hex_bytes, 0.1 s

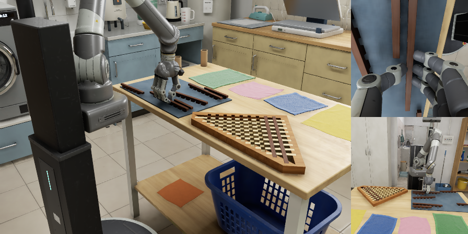R -50 577 1481, -6 100 -4, -80 -7 -60, 8, tips 0 -16 175, 30 15 178, 0 15 177, -30 16 178. Base. Camera 612, -1 42 91, 100 2 0

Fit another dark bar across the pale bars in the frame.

807805795800800800FFF800800800800800800800800800800800800800800800
